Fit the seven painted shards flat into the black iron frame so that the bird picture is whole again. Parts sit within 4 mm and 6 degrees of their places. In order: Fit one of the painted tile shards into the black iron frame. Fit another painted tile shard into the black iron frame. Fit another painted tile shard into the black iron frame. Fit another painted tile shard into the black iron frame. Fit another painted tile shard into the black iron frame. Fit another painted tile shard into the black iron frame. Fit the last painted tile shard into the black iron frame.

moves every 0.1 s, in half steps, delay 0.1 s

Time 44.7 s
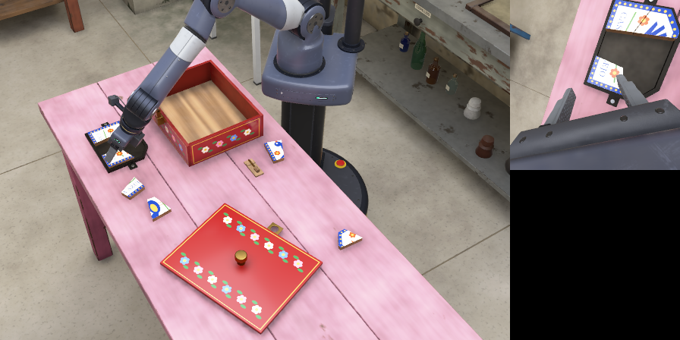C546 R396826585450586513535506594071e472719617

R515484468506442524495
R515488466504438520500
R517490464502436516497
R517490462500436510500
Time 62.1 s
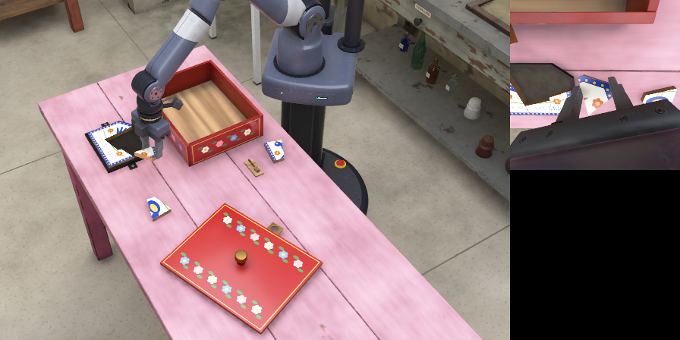C546 R421827587496600499572502430045e473711623

R451514557516532476500
R463516545512524480500
R473516536508518486500
R484514524506510492500
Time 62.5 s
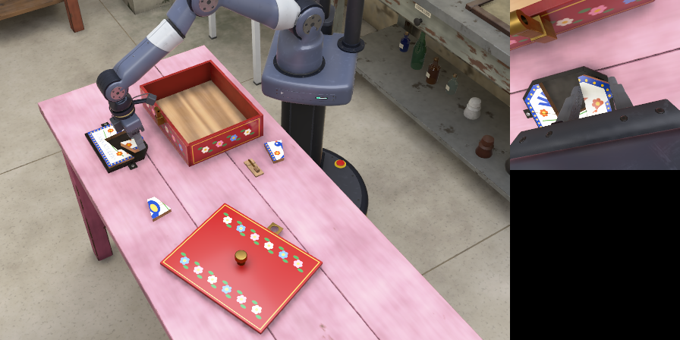C546 R410831599517598510552499415045e461725627

R492512514504506494500
R498508506
R498504504
hold
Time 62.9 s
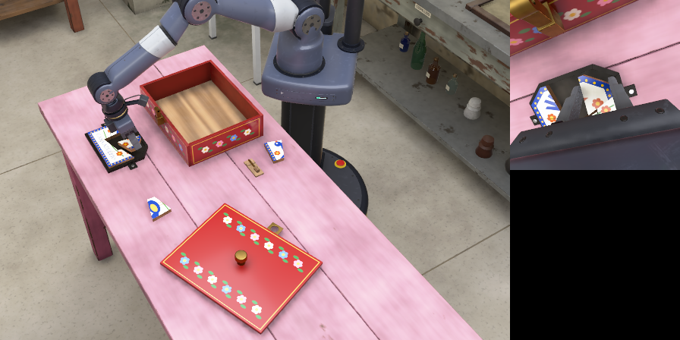C546 R407834603523597511547499412045e457731628

hold
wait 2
R504498500
R506498500
hold
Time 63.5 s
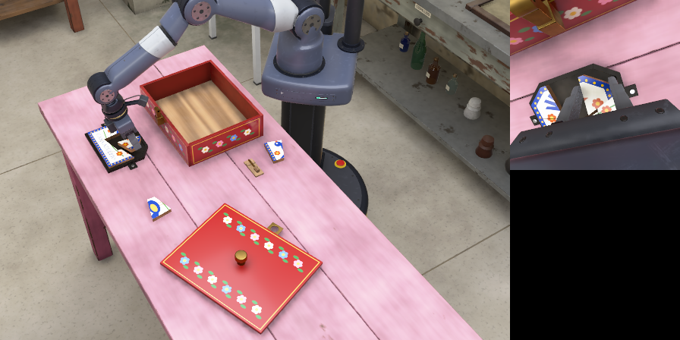C546 R407834603523597511547499412045e457731628

hold
R502498500
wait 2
R502502500498500502500
R502506498
R504512496498502502500
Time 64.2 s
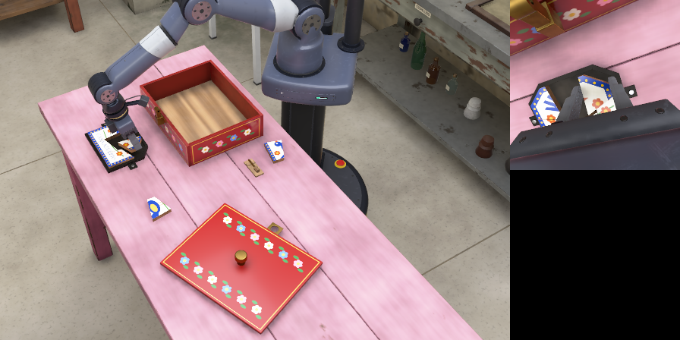C546 R407834603522597511547499412045e457731628

R506518494
R512516490500500502500
R514510486
R510504490
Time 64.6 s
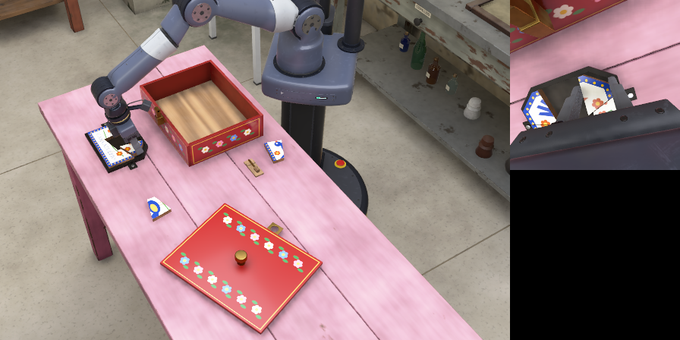C546 R408838601521597510546499411045e457732627

hold
R502500500
hold
hold
R502500500500500500514
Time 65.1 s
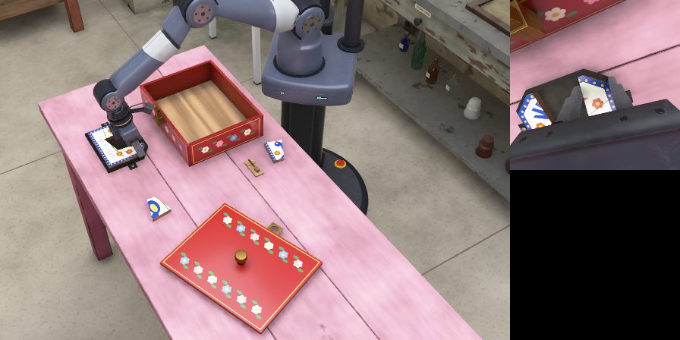C546 R409838600521597510546500411045e458732626

R502500500500500500508
hold
hold
R502492500498498500500
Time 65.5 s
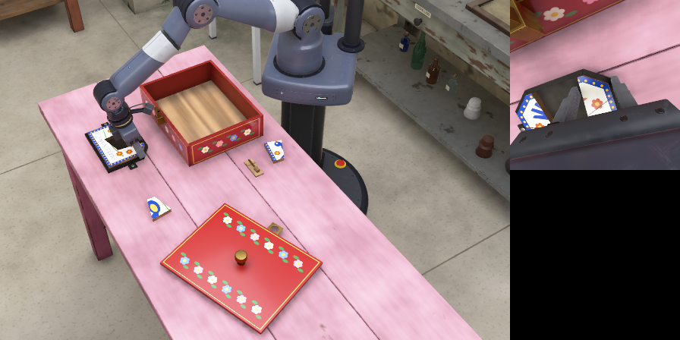C546 R410839600521597511547500411053e458732626

R504480498498498502500
R506468492494488508500
R506462482486472516500
R510464474482456522503
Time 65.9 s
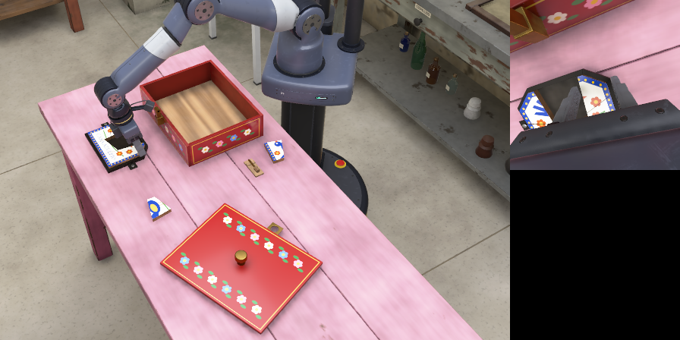C546 R410834598516598508553498415053e461725626

R515468466482446524500
R515474462484440524504
R513480462486438524500
R515482462490436524504
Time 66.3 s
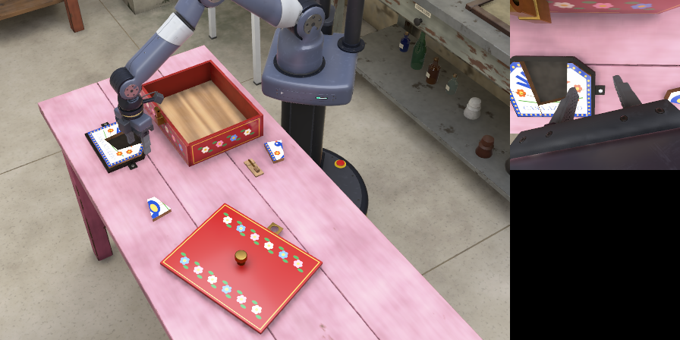C546 R413828591498600498583501444061e469714626

R515486464494436522500
R515488464496436518503
R513490464500434516500
R515492464502434516504
